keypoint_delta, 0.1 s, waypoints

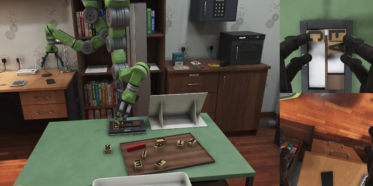R -666 413 1770, -4 99 -12, -91 -9 -40, 126, tips 18 -74 147, 18 74 147, -18 74 147, -18 -74 147. L -112 538 1126, -42 91 -6, -6 3 100, 50, tips 18 33 147, 18 -33 147, -18 -32 146, -18 33 146. Base. Camera 619, -1 35 94, 100 2 0

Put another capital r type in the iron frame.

R501499499499501499499501499 L553486447537519470476482486t500500500i500500500m500500500r500501500 B500500500
